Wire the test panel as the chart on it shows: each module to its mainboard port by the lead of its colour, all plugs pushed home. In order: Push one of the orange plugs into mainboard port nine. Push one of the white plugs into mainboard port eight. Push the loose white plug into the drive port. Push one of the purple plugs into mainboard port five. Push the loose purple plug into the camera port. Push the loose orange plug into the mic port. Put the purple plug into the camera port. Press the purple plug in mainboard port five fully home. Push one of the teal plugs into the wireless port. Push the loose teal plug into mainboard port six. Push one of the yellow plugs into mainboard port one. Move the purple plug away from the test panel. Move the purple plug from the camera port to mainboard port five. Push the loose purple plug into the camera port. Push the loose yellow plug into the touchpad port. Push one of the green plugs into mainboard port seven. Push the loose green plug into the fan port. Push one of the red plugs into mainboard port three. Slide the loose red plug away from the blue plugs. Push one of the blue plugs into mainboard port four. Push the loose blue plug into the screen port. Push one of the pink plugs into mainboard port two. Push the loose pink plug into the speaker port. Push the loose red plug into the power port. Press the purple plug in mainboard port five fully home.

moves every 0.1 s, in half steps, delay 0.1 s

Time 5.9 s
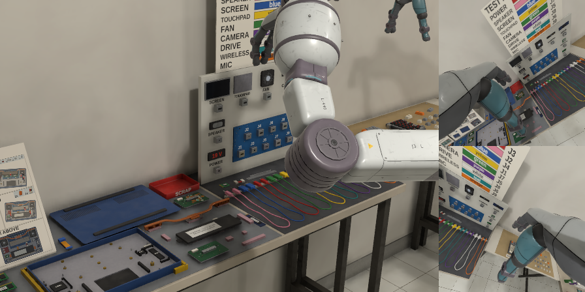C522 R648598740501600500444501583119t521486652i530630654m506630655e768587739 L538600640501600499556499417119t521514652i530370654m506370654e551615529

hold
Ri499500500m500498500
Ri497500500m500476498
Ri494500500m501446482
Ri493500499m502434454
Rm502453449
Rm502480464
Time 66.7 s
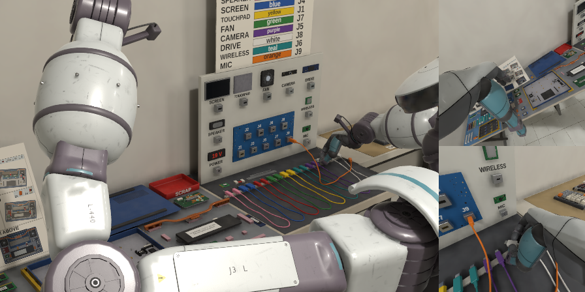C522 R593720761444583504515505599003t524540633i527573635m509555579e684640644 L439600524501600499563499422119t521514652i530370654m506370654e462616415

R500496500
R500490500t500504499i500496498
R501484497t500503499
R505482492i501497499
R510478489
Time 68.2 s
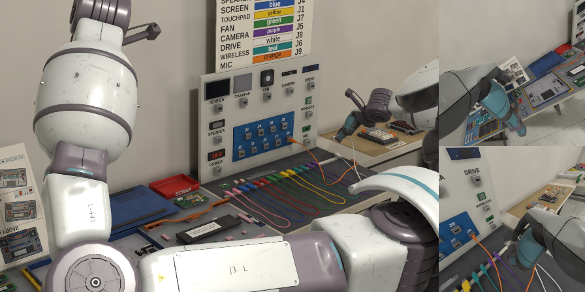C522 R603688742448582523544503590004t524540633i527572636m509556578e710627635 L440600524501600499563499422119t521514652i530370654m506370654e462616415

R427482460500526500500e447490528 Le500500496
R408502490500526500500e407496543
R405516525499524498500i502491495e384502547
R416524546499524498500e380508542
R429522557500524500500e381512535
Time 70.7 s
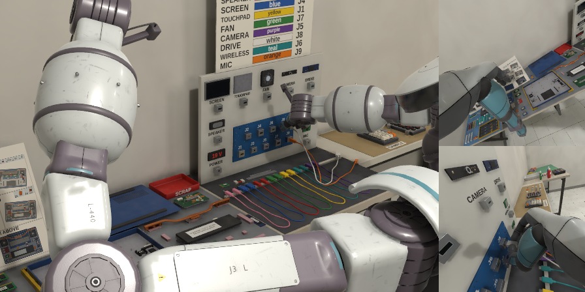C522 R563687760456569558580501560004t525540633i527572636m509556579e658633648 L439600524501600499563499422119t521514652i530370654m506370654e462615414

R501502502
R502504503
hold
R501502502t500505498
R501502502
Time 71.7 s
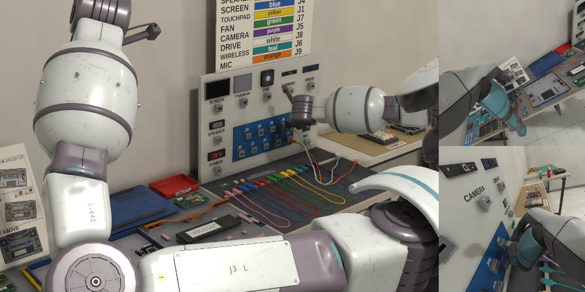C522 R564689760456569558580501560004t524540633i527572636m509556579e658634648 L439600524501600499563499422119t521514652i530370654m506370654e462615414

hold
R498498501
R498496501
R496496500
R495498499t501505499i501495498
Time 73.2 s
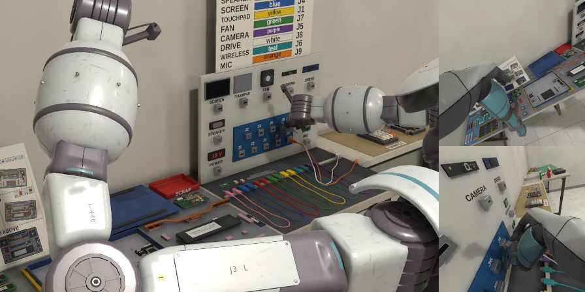C522 R563689761457570557580501560003t523540634i527572636m509556579e656634648 L440600524501600499563499422119t521514652i530370654m506370654e462615414

Ri504480488m500500499
R497502502499500498500
hold
hold
R495502503500504500500
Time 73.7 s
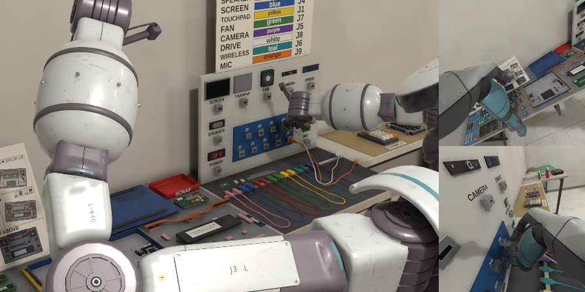C522 R563688761458572556581501559003t523541634i527572636m509555579e655632648 L440600524501600499563499422119t521514652i530370654m506370654e462615415

R495502503501506502500
R496504505497504507500
R494504506493502511500
R495506508497500511500
R494508506505500509500
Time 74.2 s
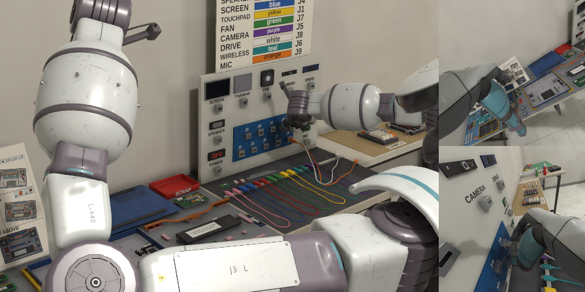C522 R563688761456570556583508556003t522541634i527572636m509555579e655633648 L440600524501600499563499422119t521514652i530370654m506370654e462615415

R494504506507500496500
R492500507501500483500
R492500507501500486500
Rt506521490
hold
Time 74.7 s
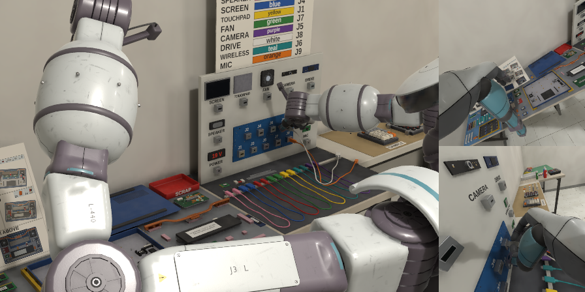C522 R562688762460571558583501556002t522541633i527572636m509555579e652633648 L439600524501600499563499422119t521514652i530370654m506370654e462615415

hold
hold
R497502502t505516493i503484491
R498500501t502505498i501494497
Rt500499500i500501500
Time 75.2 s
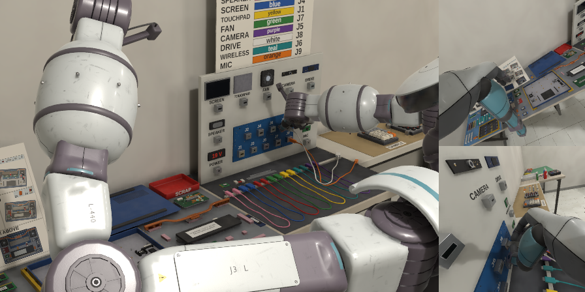C522 R562689762460571558583501556002t522542633i527572636m509555579e652633648 L439600524501600499563499422119t521514652i530370654m506370654e462615415

R500500500
R502496499t500498500i500501500
R506494494497500499500t499500500
R511494484489500490500t500498500i500502500m500500502e507482500
R516498476481500484500t501499500i500502499m500499507e498476501
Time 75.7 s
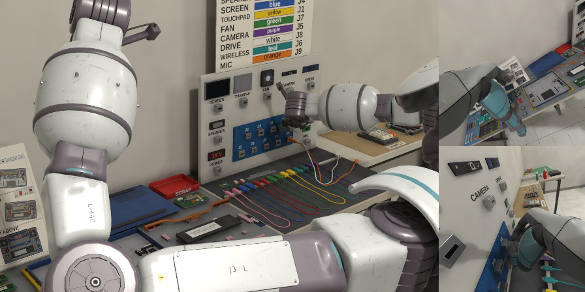C522 R562688761460571557583501556004t522540633i527573637m509555579e653633648 L439600525501600499563499423119t521514652i530370654m506370654e462615414

R512510481481500484500i499503499m500500507
R505522492487500489500m500500508
R501522497493500492500t501501500m500500507
R501508502m500499506
hold
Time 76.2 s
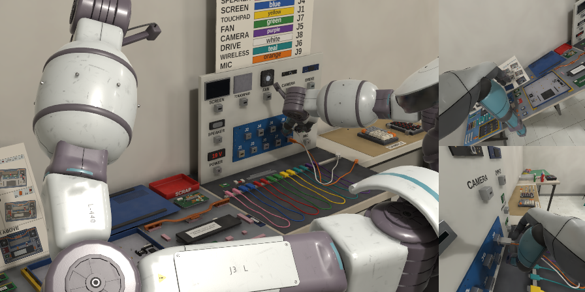C522 R565691757469582548583498556006t523540633i526577636m509554590e651631649 L439600525501600499563499422119t521514652i530370654m506370654e462615415

Rt500502500i500498500m500500502
Rt501505500i501495500
Ri501495500
R498502501t500504500i501495500
Rt500501498i500496498
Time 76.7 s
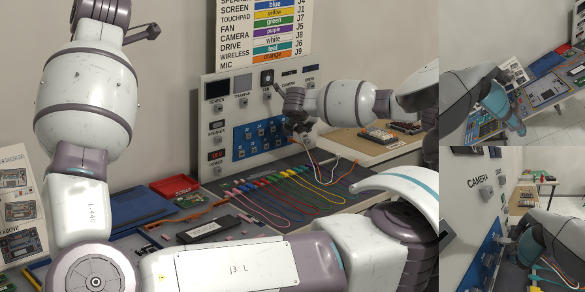C522 R566691757469582548583498556000t524544634i527573636m509554593e651631649 L439600524501600499563499422119t521514652i530370654m506370654e462615415

Rt501509495i502490494m500500497
Rt502516491i503483490m500499496
Rt503519490i504482489m500499496
Rt503520489i504481488m500500496
Ri504480488m500500496
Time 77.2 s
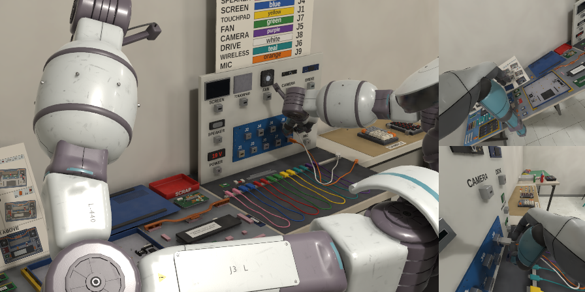C522 R566691757469582548583498556000t524543633i527573636m509553589e651631649 L439600525501600499563499422119t521514652i530370654m506370654e462615415

R498500501500502500500m500500496
R495498503498504501500m500500496
R490496503498506504500
R487494506498510504500m500500496
R484496508498512504500
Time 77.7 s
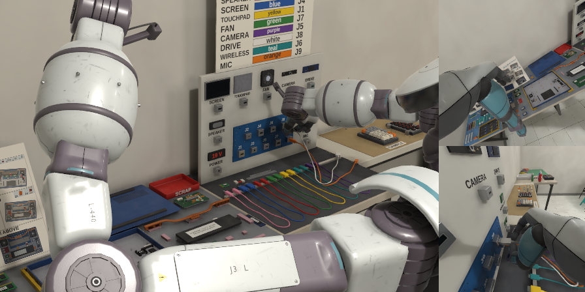C522 R566691757470582548585500553000t523544633i528573637m509554583e648631648 L440600524501600499563499422119t521514652i530370654m506370654e462615415

R481498507498510504500
R481500507498506501500t504518491m500501498
R484500508
R486502508
hold
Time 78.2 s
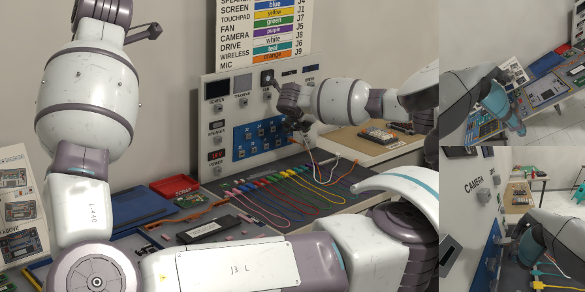C522 R565691757472582549589503546000t522546632i528572636m509555579e645632648 L440600524500600499563499422119t521514652i530370654m506370654e462615415

hold
hold
R484502508
R480500505
R477500505
R476502503
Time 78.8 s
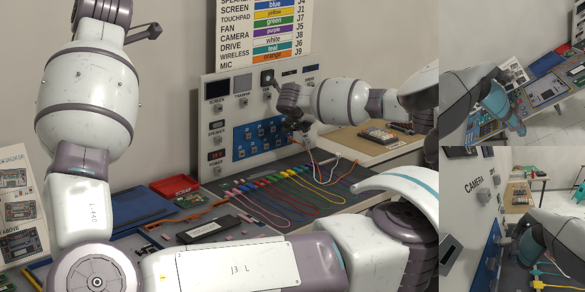C522 R565690757472582549589503546000t522547632i528572636m509555579e644632648 L440600524500600499563499422119t521514652i530370654m506370654e462615415

R479502504
R485502507
hold
hold
R494500506t503514492i502483492m500501501
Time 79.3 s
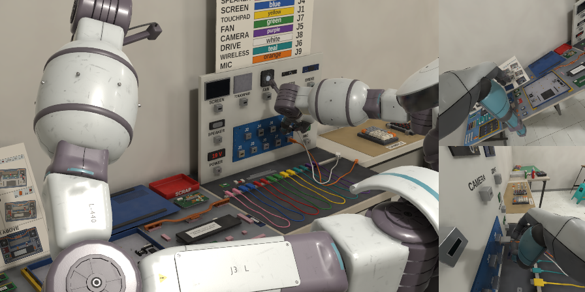C522 R563691757472582549589503546000t523548632i528571634m509555579e644632648 L440600524500600499563499422119t521514652i530370654m506370654e462615415

R501500506t502505496i501493496m500500506
R503500505t501494501i498504500m500498510
R501498502t499486504i496511502m500499510
R506494494t500486504i497511502m500501508
R512492486t500496501i499502501m500501504e524488502
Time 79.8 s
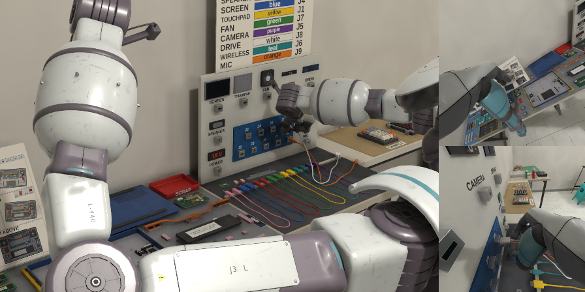C522 R565691757472583549588503547006t524539634i526577635m509554591e646632648 L439600524501600499563499423119t521514652i530370654m506370654e462615414

R522486475t500499499i499501500e539484502
R530480468t500498499i500502500e552486501
R531480462500502500500e549486500
R532490460499506498500
R536488455499508498500
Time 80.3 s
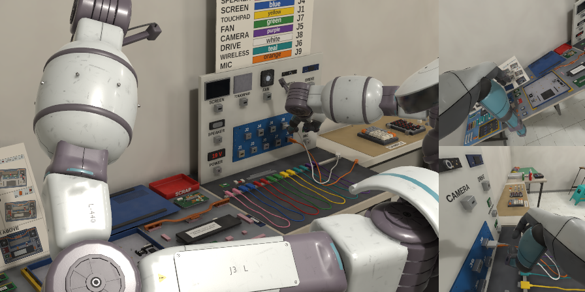C522 R573686748473582550589502545011t524536633i526580635m509554592e659628649 L440600524501600499563499422119t521514652i530370654m506370654e462615415

R543490448499510498500t500502500i500498500
R554488446500510500500t500505500i500495500e560490494
R566490446500512500500e563488492
R578500459499512498500i501495500e568496489
R588514479498514497500t500502500i501495500e563504488
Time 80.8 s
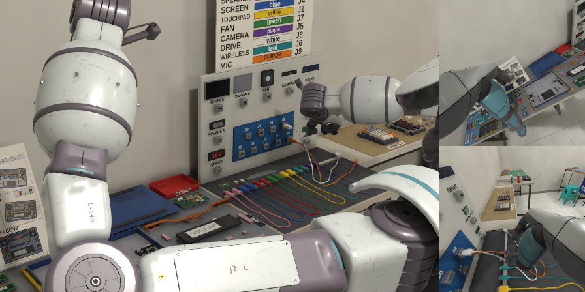C522 R589684735478582553593501536004t524540633i527575635m509554592e676626647 L440600524501600499563499422119t521514652i530370654m506370654e462616415

R591528511499514498500i501495500e548508490
R585538535499514498500t500503500i500495500e534512491
R577552547499514498500t500503500i500495500e514518496
R563556550499514498500t500504500i500495500e503520498
R548560548501512497500t500504500e488524503
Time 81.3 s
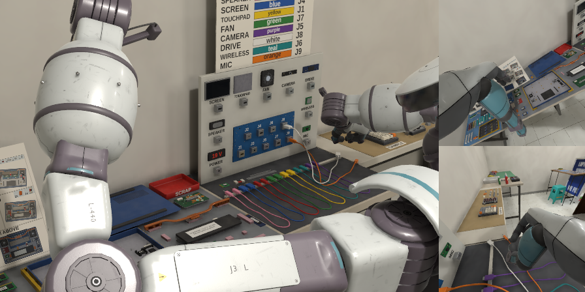C522 R611695743487582555597500524000t524544633i527567636m509554592e683630645 L440600525501600499563499423119t521514652i530370654m506370654e462615414

R530570542501512497500t500504500i500498500e471530506
R511570533502512499500t500504500e459530506
R500568523502510499500t500504500e455532506
R493560516502508499500t500500499e456528505
R492550514502508499500t501501499i501497499m500500499
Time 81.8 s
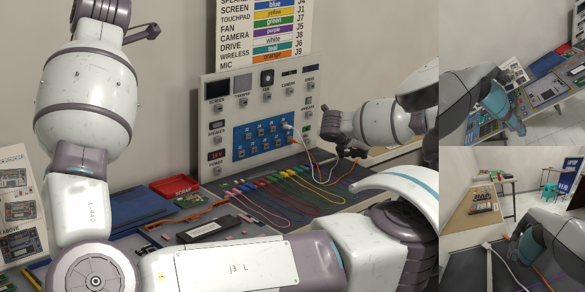C522 R615712752493582556599499515000t524549633i528566636m509554592e676637646 L439600525501600499563499422119t521514652i530370654m506370654e462615414

R491528527i501497498m500500496
R485506542t501503499i501496498m500500497
R487496548t500499499i500502499
R487494548t500492501i499510500m500500502
R487492548t500488500i498515500m500500504
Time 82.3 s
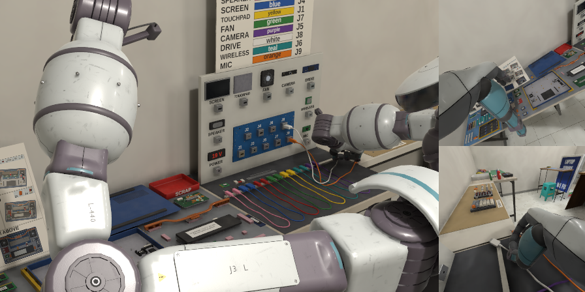C522 R612716763495582557599498512000t524546633i528568635m509554590e660642647 L439600525501600499563499422119t521514652i530370654m506370654e462615415

R486492546t500489501i498513500
R492494529t500494500
hold
hold
hold
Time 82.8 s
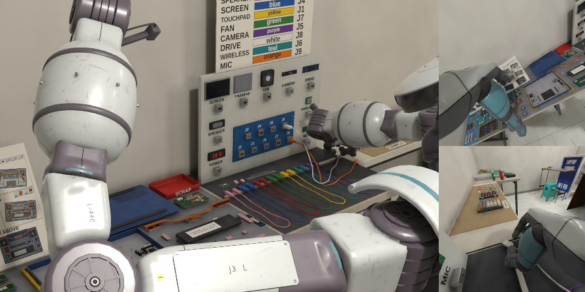C522 R610715769495582557599498512012t524536633i526581635m509554593e652644647 L439600525501600499563499422119t521514652i530370654m506370654e462615415

R497502507500512500500
R496506512500524500500
R489508513500528500500
R493508511500526500500
R496514505502516499500
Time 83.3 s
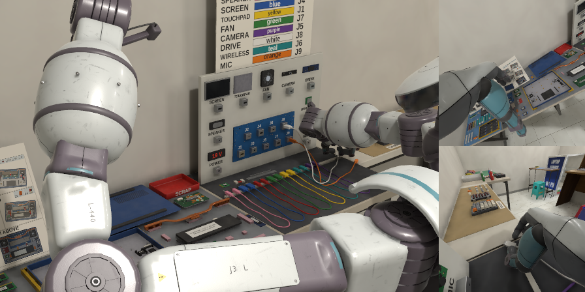C522 R609716772504582557600499494012t524535633i526581635m509554593e631648645 L439600525501600499563499423119t521514652i530370654m506370654e462615415

R501518502
R503514501
R503508501
hold
R497502499
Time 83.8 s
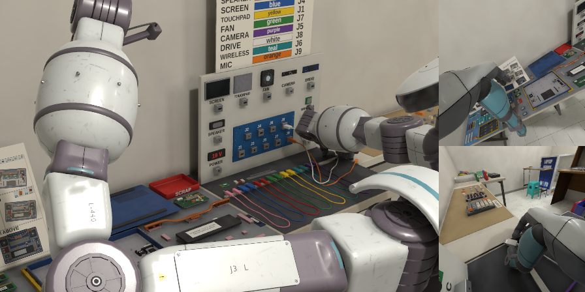C522 R610719772506582557600499491012t524535633i526581635m509554593e625650643 L440600525501600499563499422119t521514652i530370654m506370654e462615415

Rt500502500i500499500
Rt500505500i501496501
Ri500500501
Ri500501500
Rt500502500
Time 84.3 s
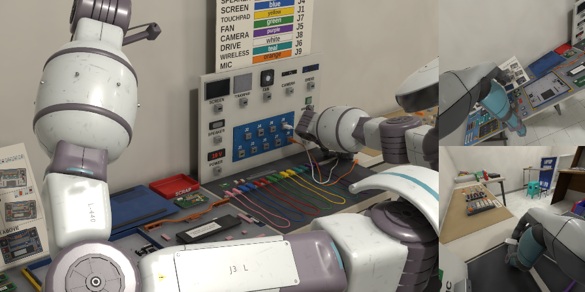C522 R610719772506582558600499491007t524540633i526580636m509554593e625651642 L440600524501600499563499422119t521514652i530370654m506370654e462615414

hold
Rt500502500
Rt500503500
hold
Rt500502500
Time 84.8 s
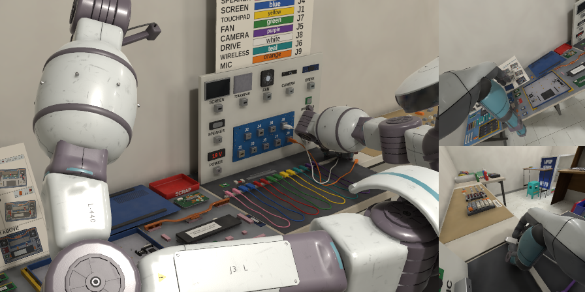C522 R609719772506582558600499491005t525543633i526581635m509554593e624651642 L439600524501600499563499422119t521514652i530370654m506370654e462615414

Rt500502500
hold
Rt500502500
Rt500498500i500499500
Rt500503497i501494497m500500498
Rt500507496i501491496m500499496
